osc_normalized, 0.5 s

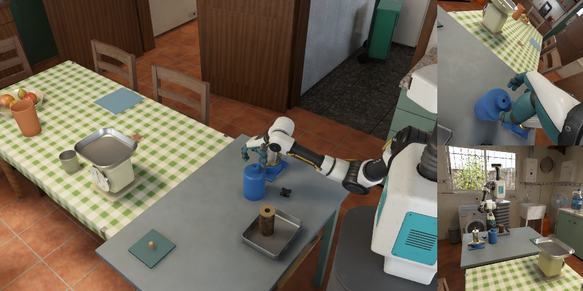R 519 -403 188, 0 0 -100, 97 -23 0, 61, tips 15 9 124, 24 85 125, 6 85 125, -10 41 66, -22 39 60. Base. Camera 170 765 1258, 31 -71 -63, -93 -37 -3

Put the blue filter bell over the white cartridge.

[0.007, -0.022, -0.213, 0.000, 0.000, 0.000, 0.11, 0.000, 0.035, 0.000, 0.000, -0.050, 0.000, 0.000, -0.050, 0.000, 0.000, 0.000, 0.000, 0.000, 0.000, 0.000, 0.000, 0.000, 0.000]
